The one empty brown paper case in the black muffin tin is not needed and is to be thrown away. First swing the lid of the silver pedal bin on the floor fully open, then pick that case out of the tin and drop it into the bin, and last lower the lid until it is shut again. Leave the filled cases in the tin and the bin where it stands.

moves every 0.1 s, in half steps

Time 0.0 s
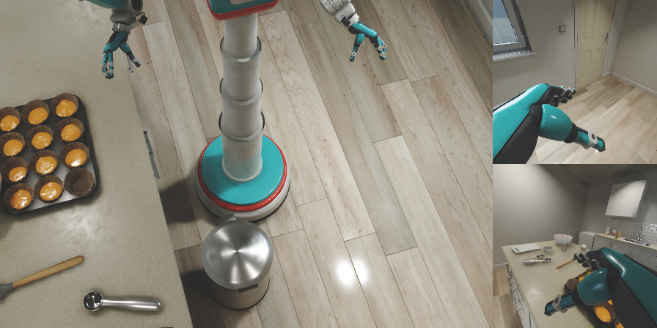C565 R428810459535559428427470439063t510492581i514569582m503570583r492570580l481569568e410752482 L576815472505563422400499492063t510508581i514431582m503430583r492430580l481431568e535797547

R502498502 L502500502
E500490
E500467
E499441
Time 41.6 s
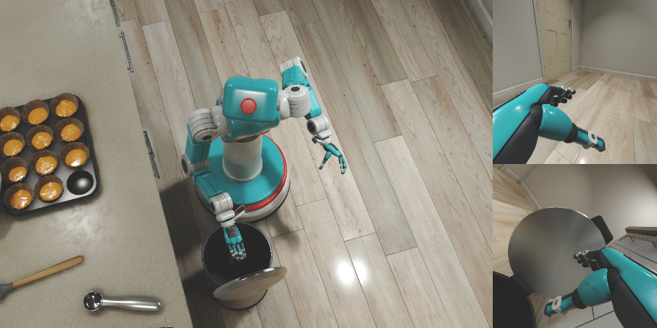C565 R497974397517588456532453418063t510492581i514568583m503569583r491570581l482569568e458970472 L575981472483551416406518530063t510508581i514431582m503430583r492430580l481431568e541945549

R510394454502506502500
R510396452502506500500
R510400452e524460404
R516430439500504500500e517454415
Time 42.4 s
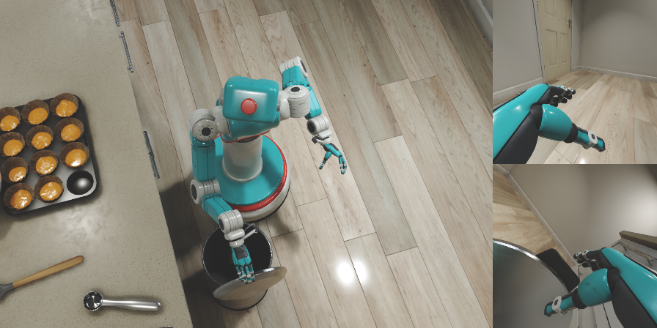C565 R503952374515589456529454416063t510492581i514568583m503569583r491570581l482569568e468957443 L575981472483551416406518530063t510508581i514431582m503430583r492430580l481431568e541945549

R503502492
hold
hold
hold
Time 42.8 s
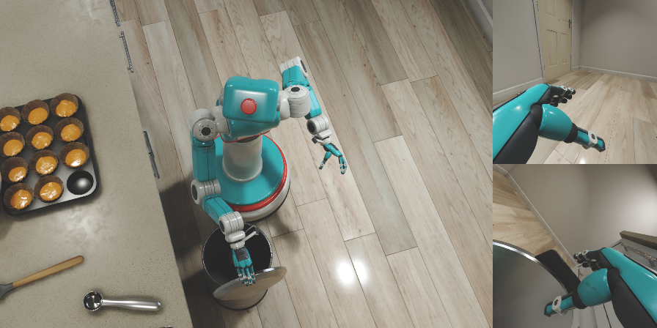C565 R504952373515589456529454416063t510492581i514568583m503569583r491570581l482569568e469957442 L575981472483551416406518530063t510508581i514431582m503430583r492430580l481431568e541945549

hold
hold
R498500502
hold
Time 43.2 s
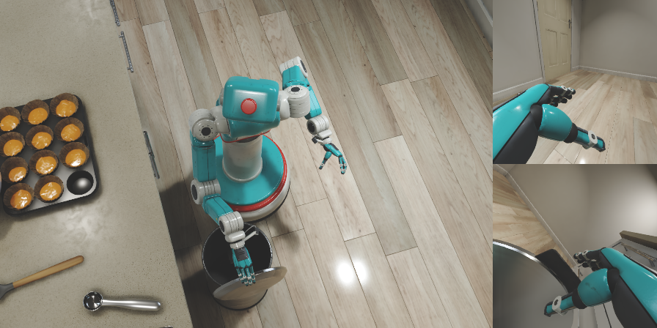C565 R504953373515589456529454416063t510492581i514568583m503569583r491570581l482569568e469957442 L575981472483551416406518530063t510508581i514431582m503430583r492430580l481431568e541945549

hold
hold
hold
hold
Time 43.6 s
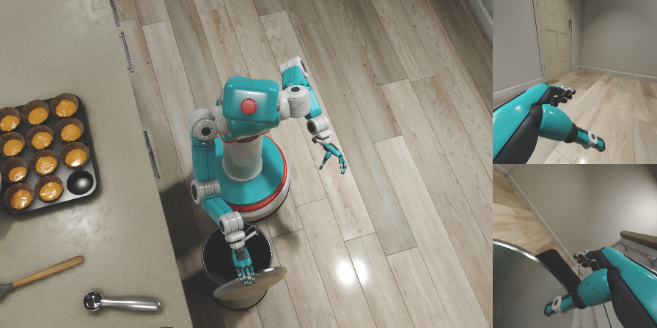C565 R504953373515589456529454416063t510492581i514568583m503569583r491570581l482569568e469957443 L575981472483551416406518530063t510508581i514431582m503430583r492430580l481431568e541945549

hold
hold
hold
hold
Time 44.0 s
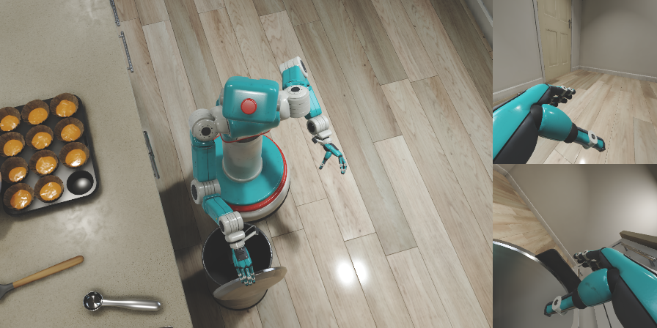C565 R504953373515589456529454416063t510492581i514568583m503569583r491570581l482569568e469957443 L575981472483551416406518530063t510508581i514431582m503430583r492430580l481431568e541945549

hold
hold
hold
hold
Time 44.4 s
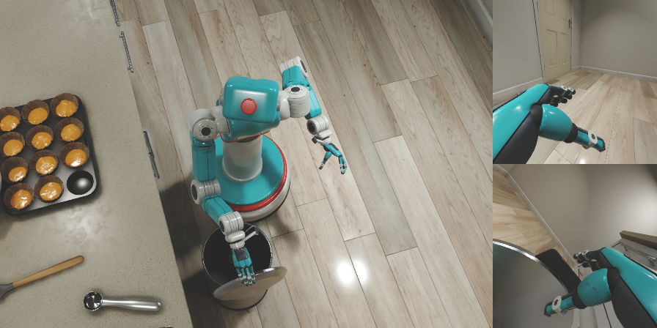C565 R504953373515589456529454416063t510492581i514568583m503569583r491570581l482569568e469957443 L575981472483551416406518530063t510508581i514431582m503430583r492430580l481431568e541945549

hold
hold
hold
hold
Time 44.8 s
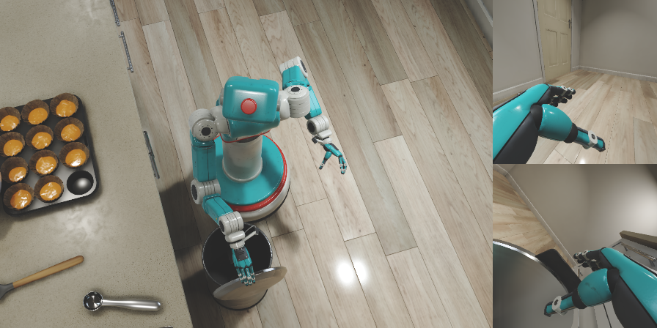C565 R504953373515589456529454416063t510492581i514568583m503569583r491570581l482569568e469957443 L575981472483551416406518530063t510508581i514431582m503430583r492430580l481431568e541945549

R498502502
R498520502
R495536509
R490528532498498498500
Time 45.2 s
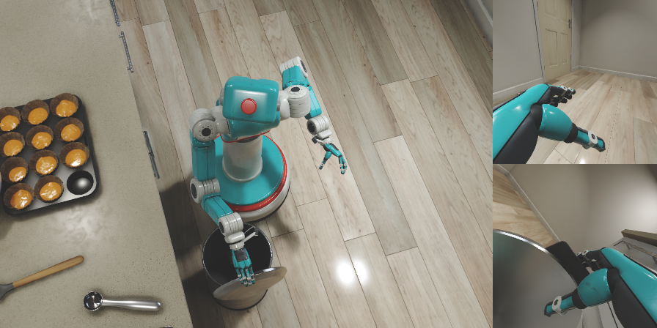C565 R503958374515589456529454416063t510492581i514568583m503569583r491570581l482569568e468959444 L575981472483551416406518530063t510508581i514431582m503430583r492430580l481431568e541945549

R481512557494498497500
R474504584489496495500
R469508601483494494500
R467516607481492492500
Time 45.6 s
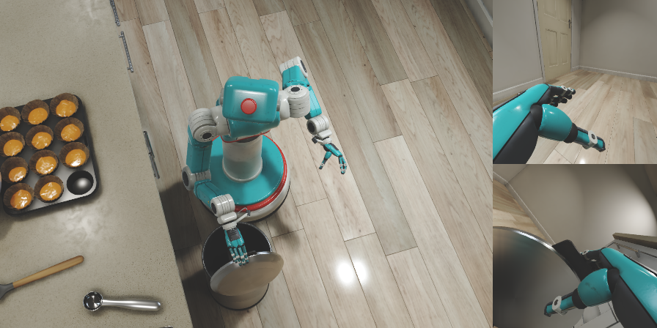C565 R498959389519584450530446421063t510492581i514569582m503569583r491570581l482569568e460967459 L575981472483551416406518530063t510508581i514431582m503430583r492430580l481431568e541945549

R467522605481492492500
R468530599481492492500
R471536588483492492500
R477538572485494494500
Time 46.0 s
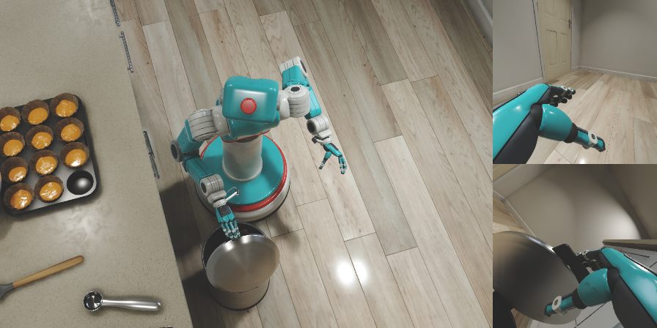C565 R492965412528574439531433433063t510492581i514568582m503569583r491570581l482569568e449968485 L575981472483551416406518530063t510508581i514431582m503430583r492430580l481431568e541945549

R481534555487494496500
R485528540491496495500
R490524532494496497500
R491524525494496497500
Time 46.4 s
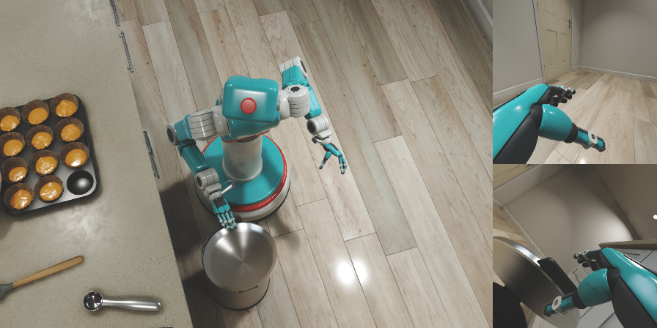C565 R489971420532569435531428438063t510492581i514568582m503569583r491570581l482569568e445963498 L575981472483551416406518530063t510508581i514431582m503430583r492430580l481431568e541945548

R491526523496496497500
R493528521498496498500
R492530519498496498500
R492530519498496498500t500501501
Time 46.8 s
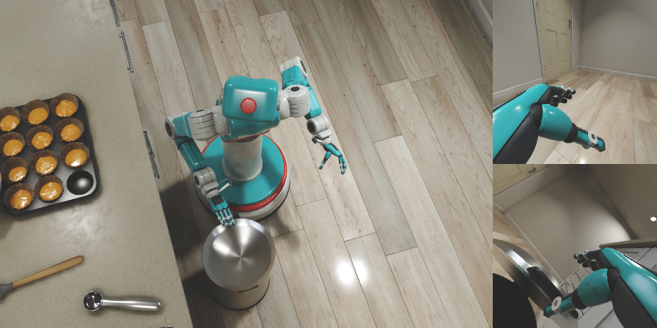C565 R487978424535567434531426441063t510491581i514568582m503569583r491570581l482569568e444961503 L575981472483551416406518530063t510508581i514431582m503430583r492430580l481431568e541945548

R495534521496496499500
R495544527496494499500t500502501
R496556531496492499500
R498570533496490497500t500502501
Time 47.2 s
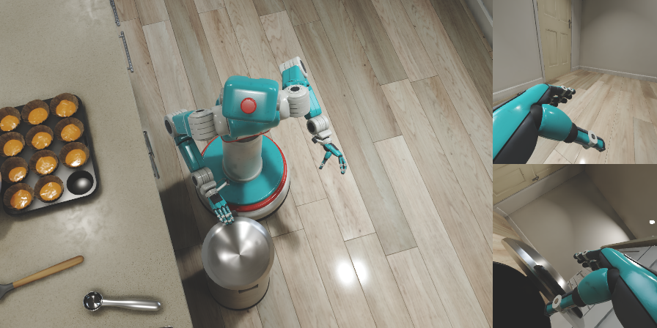C565 R486986429538565434533424444063t510492581i514568582m503569583r491570581l482569568e443959505 L575981472483551416406518530063t510508581i514431582m503430583r492430580l481431568e541945548

R500578530494490497500
R499576524494492497500
R498570518496494497500
R498558512498494496500
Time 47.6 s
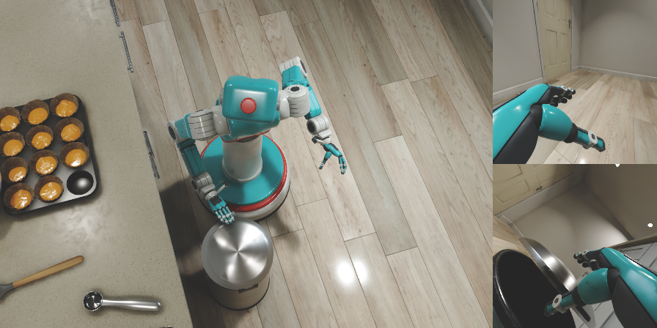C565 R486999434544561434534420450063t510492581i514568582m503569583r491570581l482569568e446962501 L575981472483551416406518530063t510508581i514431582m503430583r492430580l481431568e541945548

R499546506498494498500
R499536504
R499528504498498500500t500502501
R501520504
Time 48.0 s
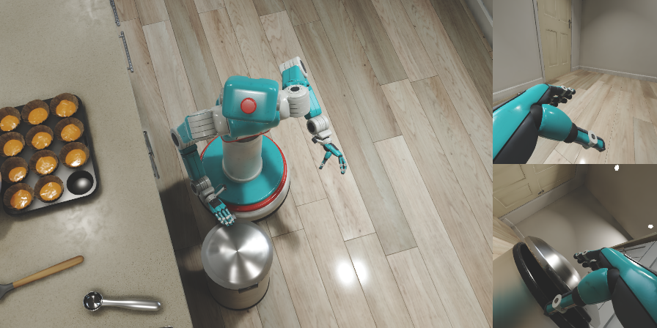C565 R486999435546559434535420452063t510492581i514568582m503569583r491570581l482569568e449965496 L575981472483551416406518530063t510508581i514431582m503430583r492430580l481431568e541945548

R500516502
R498510502
R498506502
R498506502
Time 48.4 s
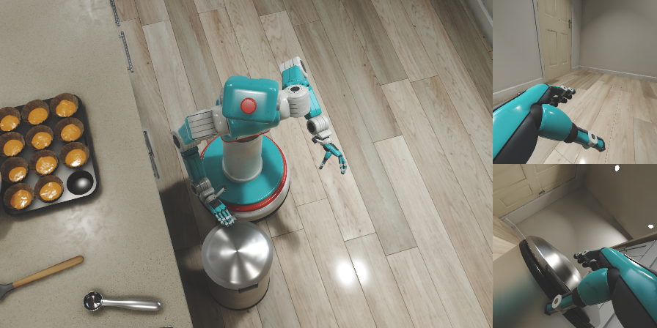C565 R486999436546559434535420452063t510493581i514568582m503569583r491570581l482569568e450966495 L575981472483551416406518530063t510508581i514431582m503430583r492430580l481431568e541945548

R500506502
R500506502
R498506502
R498506502
